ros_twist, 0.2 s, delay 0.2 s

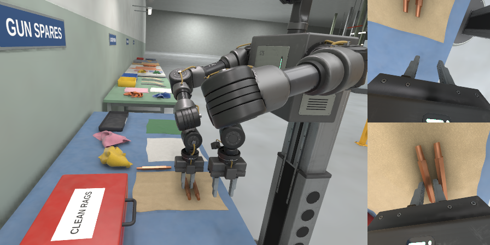R 403 18 820, 0 0 -100, -100 4 0, 23. L 321 192 906, 0 0 -100, -100 3 0, 45. Base. Camera 587 791 1351, -18 -93 -32, -98 17 7

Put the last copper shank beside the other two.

right_twist: {linear: {x: 0.026, y: -0.030, z: 0.063}, angular: {x: 0.01, y: -0.01, z: -0.55}}
right_gripper: {position: 0.028}
left_twist: {linear: {x: 0.000, y: 0.000, z: 0.000}, angular: {x: 0.00, y: 0.00, z: 0.00}}
left_gripper: {position: 0.045}
cmd_vel: {linear: {x: 0.000, y: 0.000}, angular: {z: 0.00}}
